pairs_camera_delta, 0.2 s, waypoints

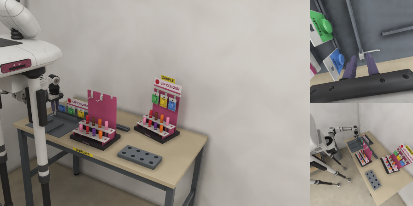R -721 43 2053, -8 92 39, -44 31 -84, 25. Base. Camera 948, 8 -92 -39

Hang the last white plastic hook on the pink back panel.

position x=-2 y=+15 z=+7 rotation rx=+0.1 ry=-0.1 rz=+0.2 | base forward=+0 left=+0 turn_left=+0.0
